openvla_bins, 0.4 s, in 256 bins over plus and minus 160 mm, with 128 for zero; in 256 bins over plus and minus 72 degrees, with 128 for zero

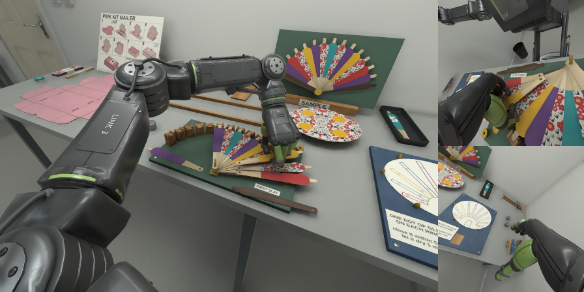R 557 47 83, 0 77 64, 58 -52 63, 96, tips 15 -12 123, 21 106 124, 4 106 125, -13 107 122, -28 104 102. L 134 35 519, 1 79 62, -23 -60 77, 10, tips 17 -28 107, 18 -63 108, 7 -44 70, -10 -40 62, -22 -39 57. Base. Head 35 40. Camera 1252, 0 -77 -64

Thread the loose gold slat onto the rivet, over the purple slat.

128 128 128 128 128 128 255 128 128 128 128 128 128 128 128 128 128 128 128 128 128 128 128 117 119 128 128 128 21 128 128 128 129 128 127 128 128 127 128 128 128 128 127 127 128 128 128 128 128
